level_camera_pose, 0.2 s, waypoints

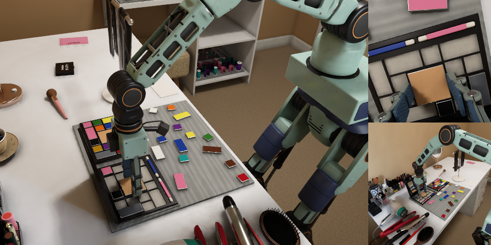R -101 693 647, 1 100 1, 43 0 -90, 57. Base. Camera 732, 3 61 79, 100 -5 0
R475673412501600501543500410057 B500500500

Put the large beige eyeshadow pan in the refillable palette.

R475673412502600501543500410068
